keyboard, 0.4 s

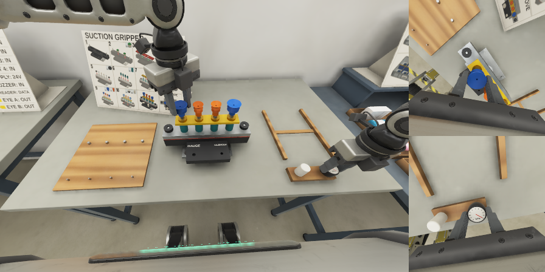R 389 385 178, 0 100 0, 100 0 5, 40. L -66 247 296, 0 100 0, 73 0 68, 38. Base. Head -3 52. Camera 424, 0 79 62, 100 0 0

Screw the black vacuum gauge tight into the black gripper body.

R> x10 L> f5 x10
